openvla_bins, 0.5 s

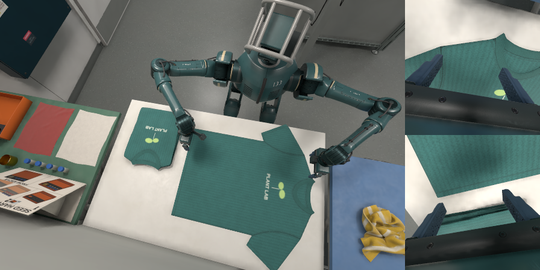R -66 24 1030, 6 36 93, -23 91 -34, 100. L 547 154 978, 5 36 93, -23 91 -33, 100. Base. Camera 1886, -6 -35 -93

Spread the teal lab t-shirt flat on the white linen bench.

129 143 166 128 128 128 117 130 137 152 128 128 128 117 128 128 128
